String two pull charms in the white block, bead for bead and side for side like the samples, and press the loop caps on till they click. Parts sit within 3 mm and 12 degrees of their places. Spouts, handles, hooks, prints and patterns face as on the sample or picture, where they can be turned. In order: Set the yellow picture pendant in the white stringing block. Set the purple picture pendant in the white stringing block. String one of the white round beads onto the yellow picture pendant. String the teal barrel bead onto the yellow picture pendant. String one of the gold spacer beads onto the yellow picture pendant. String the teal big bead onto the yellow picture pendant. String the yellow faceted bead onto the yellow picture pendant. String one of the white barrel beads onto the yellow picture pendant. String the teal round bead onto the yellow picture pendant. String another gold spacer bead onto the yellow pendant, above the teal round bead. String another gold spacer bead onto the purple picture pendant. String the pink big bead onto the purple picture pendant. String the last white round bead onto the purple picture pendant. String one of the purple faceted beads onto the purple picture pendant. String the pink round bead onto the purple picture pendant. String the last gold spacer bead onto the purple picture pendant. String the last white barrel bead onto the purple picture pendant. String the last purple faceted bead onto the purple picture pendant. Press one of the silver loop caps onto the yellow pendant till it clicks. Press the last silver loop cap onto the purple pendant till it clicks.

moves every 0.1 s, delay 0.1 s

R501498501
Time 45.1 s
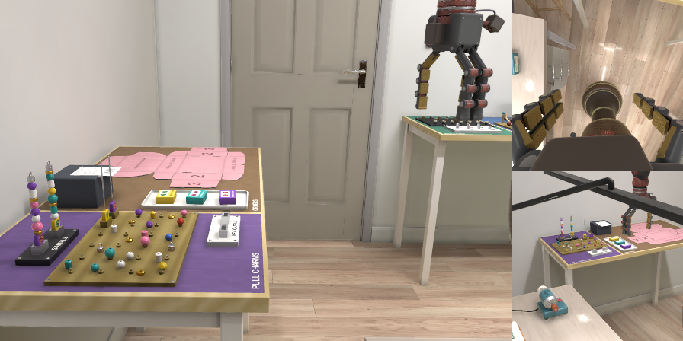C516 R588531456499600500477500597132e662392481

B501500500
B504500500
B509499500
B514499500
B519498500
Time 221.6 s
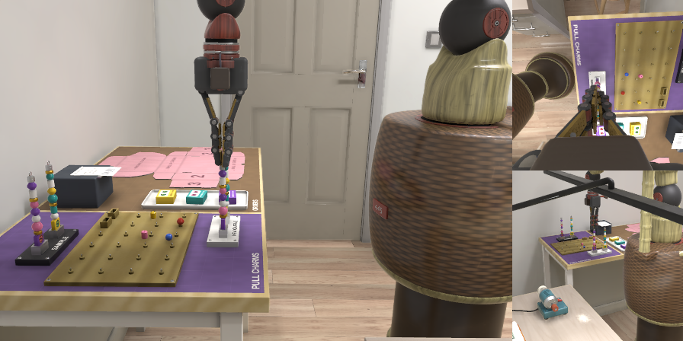C516 R485551449499600500400499499000e554404467

hold
hold
hold
R501499502
R501500502500500500510
R501500501500500500503
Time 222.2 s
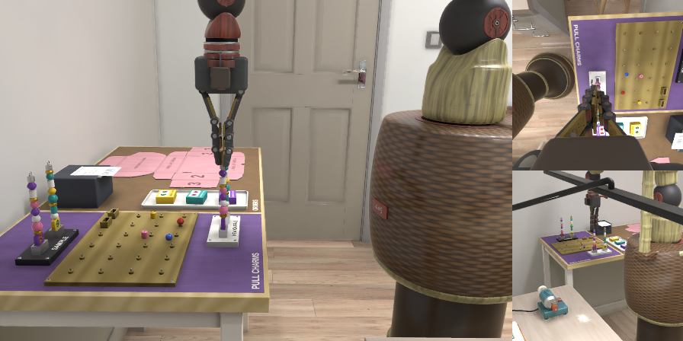C516 R485551449499600500400499499000e554404467

R500500500
hold
R501499501
hold
hold
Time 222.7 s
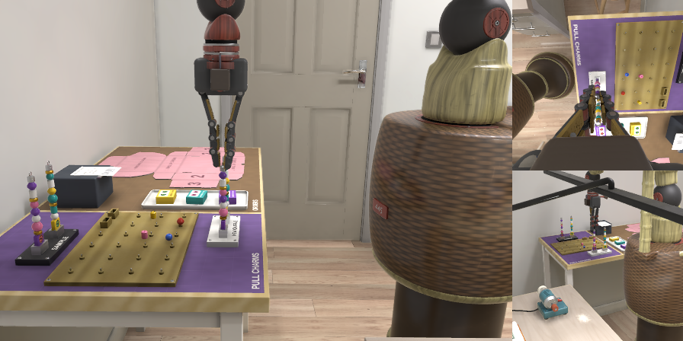C516 R485551449499600501400499499008e554404466

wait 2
R501493502
R501487502500500500540
R501475501500500500540
R501467501500500500540
R500463501500500500540
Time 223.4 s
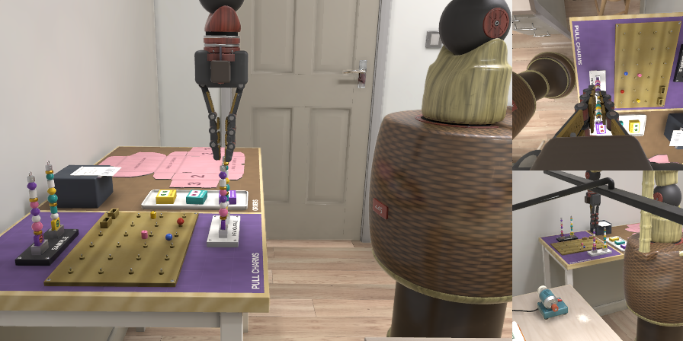C516 R485545449499600501400499499008e559400468

R501467501500500500540
R500473501500500500540
R500481501500500499540
R500489501500500499540
R500494501500500500540
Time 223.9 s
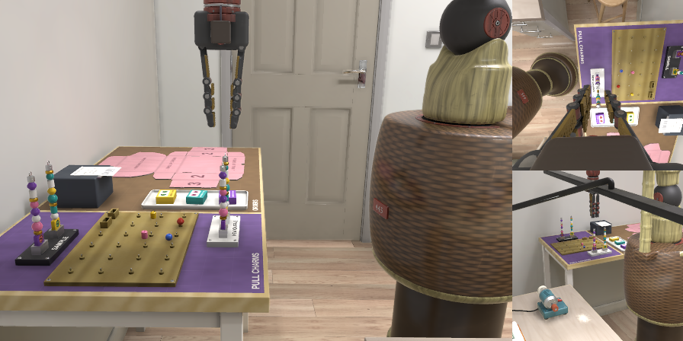C516 R485531449499600501400499499036e565396469

R501497501500500500539
hold
hold
hold
hold
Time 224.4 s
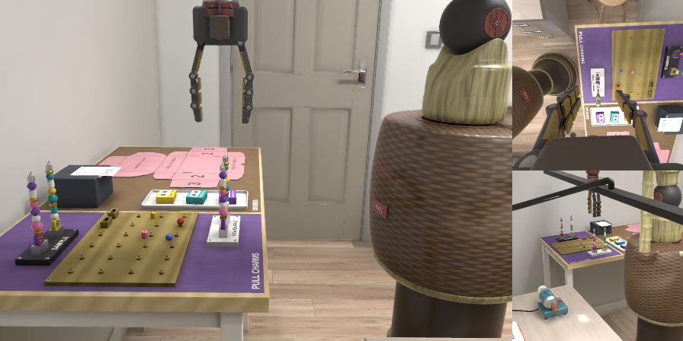C516 R485530449499600501400499499080e565396469

hold
hold
hold
hold
hold
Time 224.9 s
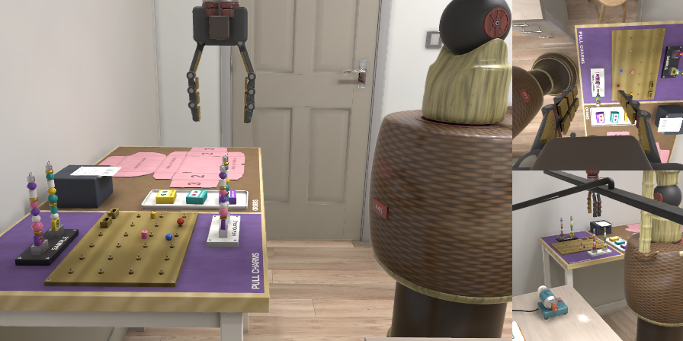C516 R485530449499600501400499499080e565396469

hold
hold
hold
hold
hold
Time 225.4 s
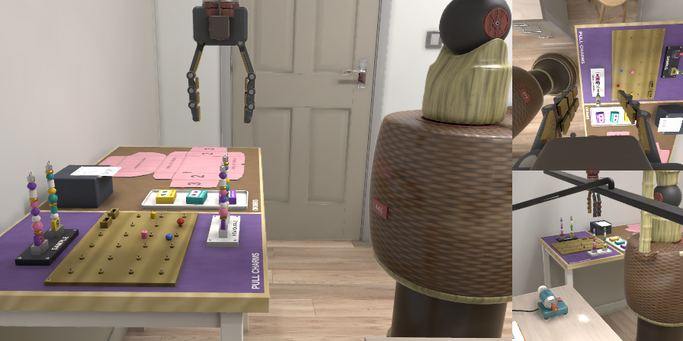C516 R485530449499600501400499499080e565396469

done
